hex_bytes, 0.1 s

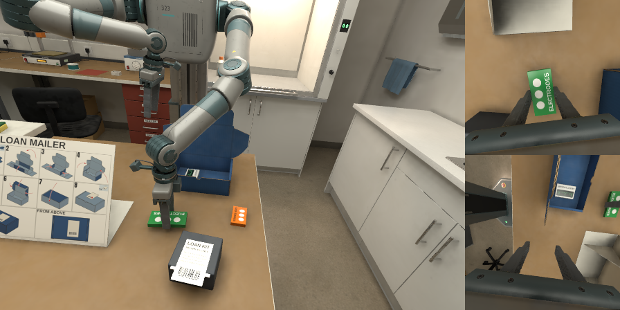R -297 347 855, -14 99 0, -6 -1 -100, 67. L -159 580 520, 0 100 0, -6 0 100, 57. Base. Camera 1388, 5 52 85, 100 -9 0

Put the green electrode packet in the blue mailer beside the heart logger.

8008008008008008007AC79B89172580280071993B800800800
